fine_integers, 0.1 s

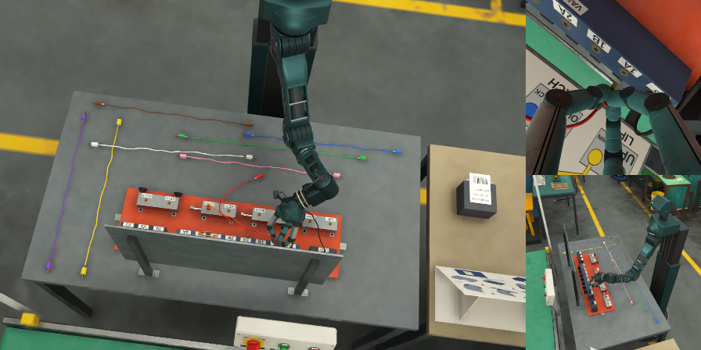R 630 18 121, 64 -26 -73, 11 96 -25, 0, tips 0 -12 151, 0 0 146, -11 6 151. Base. Camera 1162 -113 1927, -39 3 -92, -6 100 6
63013,1789,12121,183,24140,-3568,0,0,-1165,15078,-22,-13,14559,-1116,644,15124,0,0,0

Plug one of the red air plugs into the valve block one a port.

63052,1740,11531,121,24325,-3666,985,0,638,14078,-1223,-663,13659,1134,-706,13525,-12,0,-1
